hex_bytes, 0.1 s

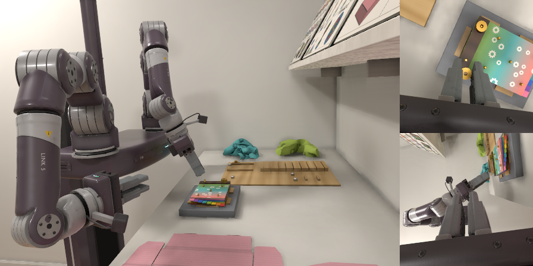R -142 209 658, 59 -2 81, 1 100 1, 12. L -19 269 944, 43 90 3, 6 1 -100, 17. Base. Camera 356, -1 16 99, 100 6 0

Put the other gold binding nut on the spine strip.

800800800800800800E078417F7853800800800FFF800800800
